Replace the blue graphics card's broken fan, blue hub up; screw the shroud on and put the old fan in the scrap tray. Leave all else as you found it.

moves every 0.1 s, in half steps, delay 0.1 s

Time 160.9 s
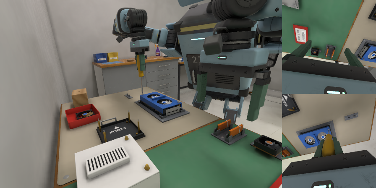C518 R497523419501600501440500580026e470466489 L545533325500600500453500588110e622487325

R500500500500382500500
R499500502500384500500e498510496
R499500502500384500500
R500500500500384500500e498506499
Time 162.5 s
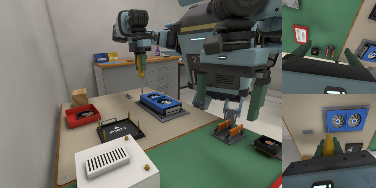C518 R497523418499600499566500425026e468474489 L545533325500600500453500588110e622488325

R500514500500492500500
R500510500500522500500
R500504500500550500500
R499504502500582500500e500494503
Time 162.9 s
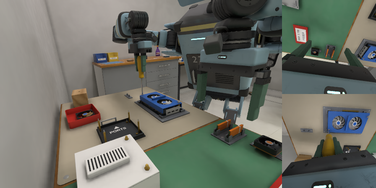C518 R497524418499600499561500421026e468475489 L545533325500600500453500588110e622488325

R499504502500608500500
R500504500500618500500e502488497
R500504500502620501500
R500504500502620501500
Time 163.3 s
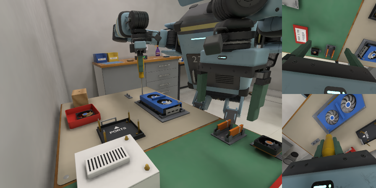C518 R497524418498600500484500401026e468473488 L545533325500600500453500588110e622488325

R499504502500620500500e502490501
R499504502500620500500
R499504502500620500500
R500504500500622500500e503488500
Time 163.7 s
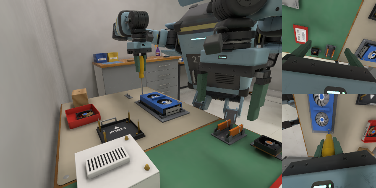C518 R497524419499600501414500448026e468471488 L545533325500600500453500588110e622487325

R500504500500620500500
R500504500502620501500
R500504500500620500500e503490500
R500504500500620500500
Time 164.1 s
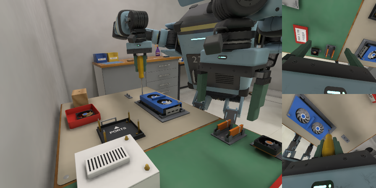C518 R497524418500600502402500521026e469470488 L545533325500600500453500588110e622488325

R500504500500620500500
R500504500500622500500e503490502
R500504500500620500500
R500504500500620500500
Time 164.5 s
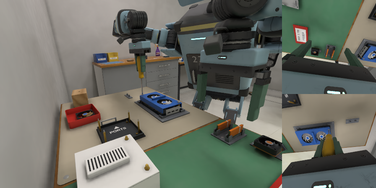C518 R497524418502600501463500593026e469467489 L545533325500600500453500588110e622488325

R500504500500620500500e503486505
R500504500500620500500
R500504500500616500500
R500504500500596500500
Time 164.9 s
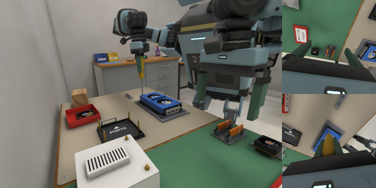C518 R497524418502600499546500589026e470465490 L545533325500600500453500588110e622487325

R500504500500572500500e503490502
R500504500500540500500
hold
hold
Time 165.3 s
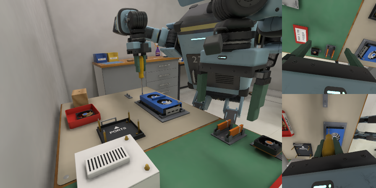C518 R498524418501600499573500568026e471463490 L545533325500600500453500588110e622488325

hold
R500496500500494500500
R500490500500484500500
R500488500500466500500
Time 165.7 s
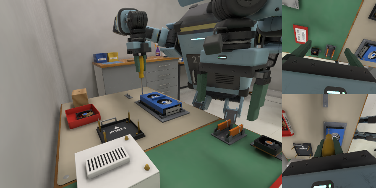C518 R497524418502600499569500572026e471463490 L545533325500600500453500588110e622488325

R500494500500446500500
R500500500500418500500e498504499
R500500500500396500500
R502498501500386500500
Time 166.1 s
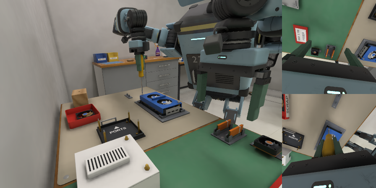C518 R497523418502600499519500598026e470464490 L545533325500600500453500588110e622487325

R500500503500384500500e498512493
R499500502500384500500
R500500500500386500500
R500502500502384501500e498508493
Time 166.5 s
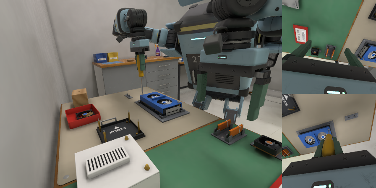C518 R497523419502600501439500579026e469468489 L545533325500600500453500588110e622487325

R500500500502382501500
R500498500500382500500
R500500500501384498500e497506500
R499500502500384500500
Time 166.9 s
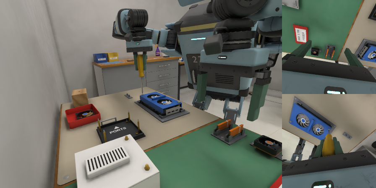C518 R497523419500600502401500516026e469469488 L545533325500600500453500588110e622488325

R498500499500384500500
R500500500500382500500e498508499
R500500500500384500500
R498498499499384502500
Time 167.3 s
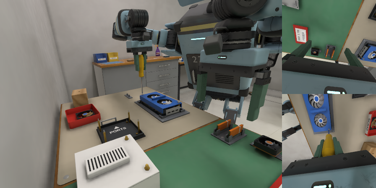C518 R497523419499600501431500428026e468471488 L545533325500600500453500588110e622487325

R498500499500384500500e498510499
R500500500500382500500
R500500500500384500500e498508506
R500500500500384500500
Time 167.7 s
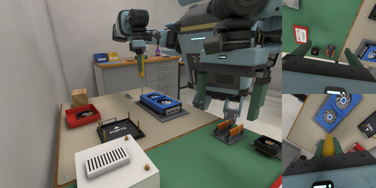C518 R497523418498600500509500400026e468474488 L545533325500600500453500588110e622488325

R498500499500388500500e500506500
R500500500500406500500
R500500500500430500500
R500506500500462500500
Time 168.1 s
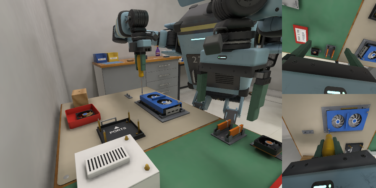C518 R497523418499600499570500429026e468475489 L545533325500600500453500588110e622488325

R500514500500490500500
R500512500500522500500
R500506500500552500500
R500504500500584500500e501492498
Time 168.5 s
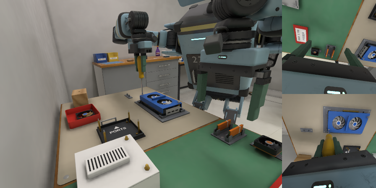C518 R497524418499600499561500421026e468476489 L545533325500600500453500588110e622488325

R500504500500606500500
R499504502500616500500e502490497
R499504502500618500500
R499504502502620501500e502486497
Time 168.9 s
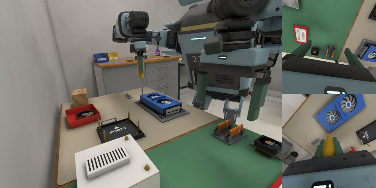C518 R497524419498600500485499401026e468474489 L545533325500600500453500588110e622487325

R500504500502620501500
R500504500502620501500
R499504502500620500500e503488500
R499504502500620500500
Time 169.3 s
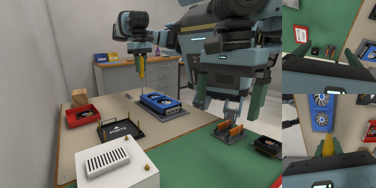C518 R497524418499600501415500448026e468472488 L545533325500600500453500588110e622487325

R500504500500620500500
R500504500502620501500
R500504500502620501500e502490501
R500504500500620500500
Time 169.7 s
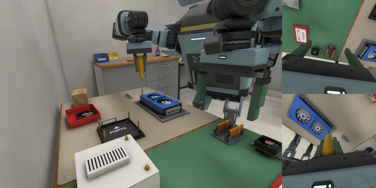C518 R497524418501600502405500532026e469470488 L545533325500600500453500588110e622488325

R500504500500618500500e503488502
R500504500500618500500
R500504500500620500500
R500504500500618500500e503490502
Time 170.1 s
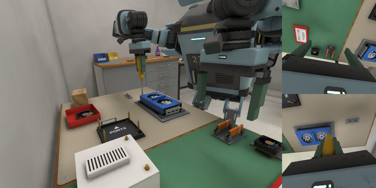C518 R497524418502600501453500588026e469469489 L545533325500600500453500588110e622487325

R500504500500620500500
R500504500500620500500
R500504500500616500500e503486505
R500504500500596500500
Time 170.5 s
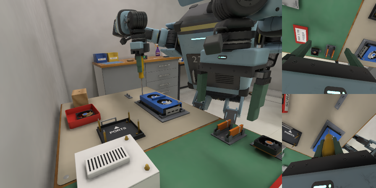C518 R497525418502600499546500589026e470466490 L545533325500600500453500588110e622487325

R500504500500570500500
R498504499500540500500
hold
R500504500500504500500
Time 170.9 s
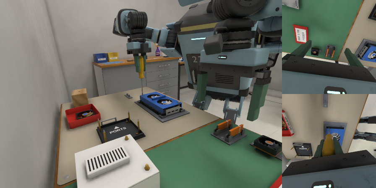C518 R497525418502600499572500569026e470465490 L545533325500600500453500588110e622487325

hold
hold
R500496500500492500500
R500490500500484500500
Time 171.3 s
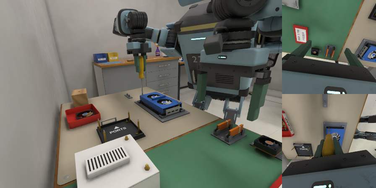C518 R497524418501600499571500570026e470465490 L545533325500600500453500588110e622487325

R500490500500468500500
R500494500500450500500
R500498500500426500500e498504499
R500500500500404500500
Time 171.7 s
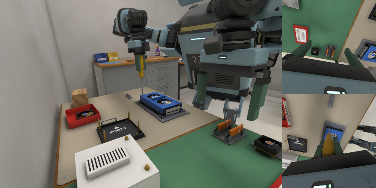C518 R497523418502600499542500591026e470466490 L545533325500600500453500588110e622487325

R502500501500396500500
R502500501500394500500e498508496
R499500502500394500500
R500500500500394500500
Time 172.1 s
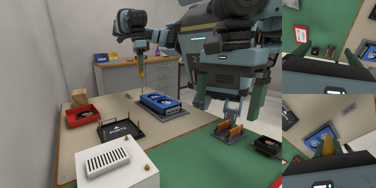C518 R497523419502600500466500594026e469468490 L545533325500600500453500588110e622487325

R500500500502394501500e499506492
R499500502502392501500
R499498502500392500500
R500498500500394500500e499506494
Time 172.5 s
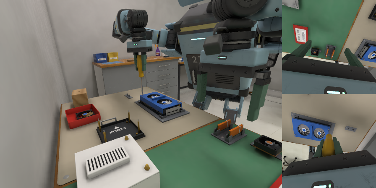C518 R497523419501600502409500542026e469470489 L545533325500600500453500588110e622488325

R500500500500392500500
R500500500500392500500e500504497
R499500502500394500500
R498500499500398500500
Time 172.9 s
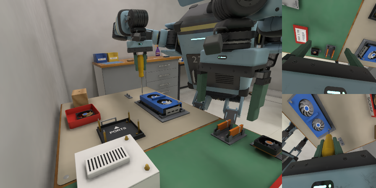C518 R497523419499600502403500475026e469471488 L545533325500600500453500588110e622488325

R498500499502414501500e497506500
R500502500502438501500
R500508500500464500500
R500516500500490500500
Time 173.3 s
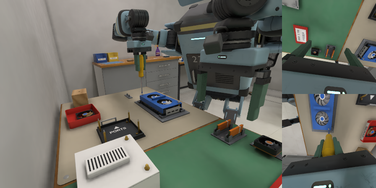C518 R497524419498600502433500426026e468473488 L545533325500600500453500588110e622487325

R500510500500520500500
R499506502500546500500
R499506502500572500500e503490500
R499506502502590501500
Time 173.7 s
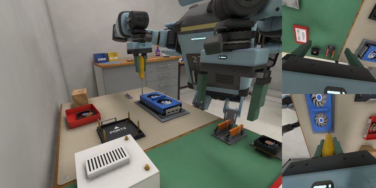C518 R497525419499600501414500448026e468472488 L545533325500600500453500588110e622487325

R500506500502598501500
R500506500500602500500
R499506502500602500500e502494501
R499506502500604500500
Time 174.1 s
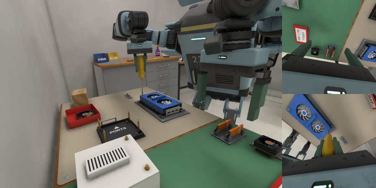C518 R497525419500600502400500509026e468472488 L545533325500600500453500588110e622488325

R500506500501602498500
R500506500501600498500e503492500
R500506500500582500500
R500506500500560500500
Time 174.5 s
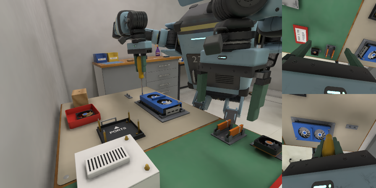C518 R497525418501600501434500575026e469469489 L545533325500600500453500588110e622488325

R500506500500536500500
hold
hold
hold
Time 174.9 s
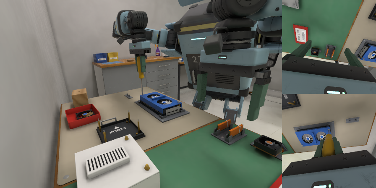C518 R497525418501600501446500584026e469469489 L545533325500600500453500588110e622487325

R499502502501492498500
R497500500501484498500
R500496500
R500492500500496500500
